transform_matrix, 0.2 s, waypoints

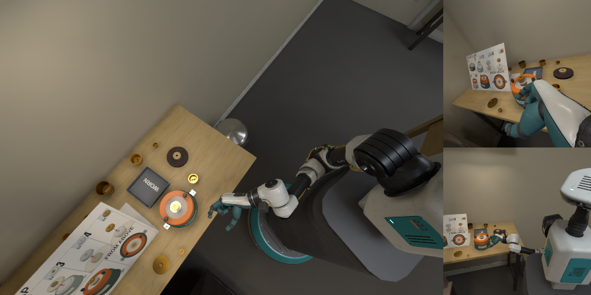R 422 -304 1020, 79 29 -54, 34 -94 0, 39, tips 15 9 124, 16 82 125, 6 44 75, -10 40 67, -21 39 59. Base. Camera 438 -299 1792, -23 -27 -94, -80 60 2
matrix: 0.504 0.340 0.794 0.422 0.181 -0.941 0.287 -0.304 0.844 -0.001 -0.536 1.020; gripper: 0.039; thumb: 0.015 0.009 0.124; index: 0.016 0.082 0.125; middle: 0.006 0.044 0.075; ring: -0.010 0.040 0.067; little: -0.021 0.039 0.059
base: 0.000 0.000 0.000

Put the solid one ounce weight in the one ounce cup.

matrix: 0.540 0.326 0.776 0.457 0.187 -0.945 0.267 -0.308 0.820 0.001 -0.572 1.016; gripper: 0.025; thumb: 0.015 0.020 0.124; index: 0.016 0.073 0.125; ring: -0.010 0.039 0.067; little: -0.022 0.038 0.060
